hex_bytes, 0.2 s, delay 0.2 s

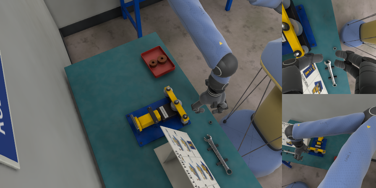R 236 1049 510, 0 100 0, 100 0 9, 32, tips 0 -28 159, 15 27 161, -15 26 160. Base. Camera 1182, -7 86 51, 100 8 0

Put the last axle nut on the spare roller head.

7998589AC7FC7FC785CAE800800800800800800800800800800800800
